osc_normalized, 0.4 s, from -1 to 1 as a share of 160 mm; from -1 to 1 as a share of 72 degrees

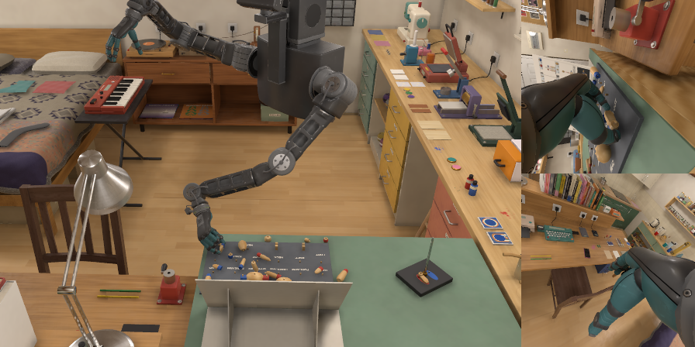R 478 -435 609, 0 0 -100, 100 0 0, 96, tips 15 -12 123, 21 106 124, 4 106 125, -13 107 122. L 516 123 23, -36 60 -71, -84 -54 -3, 26, tips 15 -17 124, 16 -72 125, 6 -44 72, -10 -40 64. Base. Camera 1362 1228 1186, -59 -62 -52, -72 69 0

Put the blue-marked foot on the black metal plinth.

[0.000, 0.000, 0.000, 0.000, 0.000, 0.000, -1.00, 0.000, 0.000, 0.000, 0.000, 0.000, 0.000, 0.000, 0.000, 0.000, 0.000, 0.000, 0.000, -0.003, 0.004, 0.159, 0.000, 0.000, 0.000, 0.77, 0.000, 0.000, 0.000, 0.000, 0.010, 0.002, 0.000, -0.001, -0.025, 0.000, -0.001, -0.027, 0.000, 0.000, 0.000]
